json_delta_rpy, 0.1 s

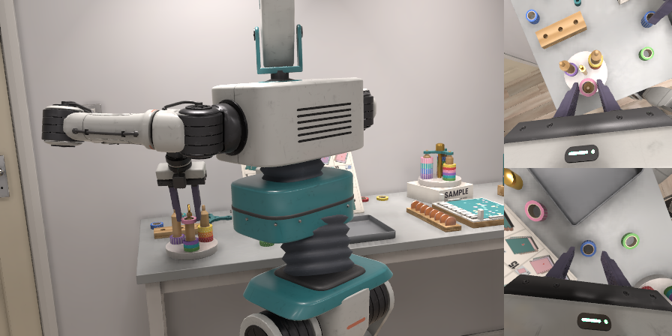R 390 -247 59, 0 0 -100, -29 96 0, 66. L 407 66 122, 25 -23 -94, -68 -73 0, 44. Base. Camera -773 776 509, 76 -62 -19, -63 -77 -5

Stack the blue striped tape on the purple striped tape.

{"right": {"position": {"x": -1.1, "y": 0.1, "z": -11.0}}, "left": {"position": {"x": 0.2, "y": 0.1, "z": -15.3}, "grip": 0.23}}
